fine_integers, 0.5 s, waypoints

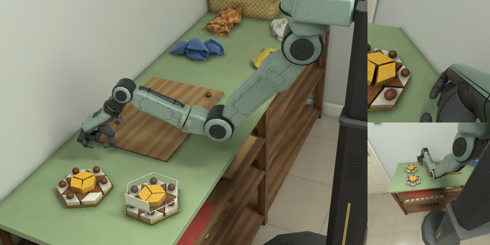R 762 172 853, 1 0 -100, 94 35 1, 19, tips 23 30 129, 23 83 130, 8 52 90, -13 49 80. Base. Camera -228 1336 1996, 39 -72 -58, -90 -42 -8
76225,17151,85319,17836,25769,163,1883,2281,2960,12853,2285,8275,13035,808,5231,8953,-1317,4869,7968,0,0,0

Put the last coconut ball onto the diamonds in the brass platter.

69218,-691,85144,18383,25414,-1,1884,2286,2913,12853,2283,8277,13030,738,5234,8942,-1314,4877,7913,1,1,-2
